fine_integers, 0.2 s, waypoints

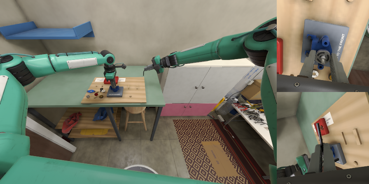R 761 20 178, 21 84 -50, -11 -48 -87, 4. L 644 249 95, 0 0 -100, -99 -12 0, 29. Camera 138 10 535, 71 8 -70, 11 -99 0
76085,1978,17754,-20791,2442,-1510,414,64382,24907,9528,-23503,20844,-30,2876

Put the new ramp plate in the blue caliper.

76092,1985,17754,-20788,2441,-1507,1,64404,24864,8909,-23491,20835,-32,1961
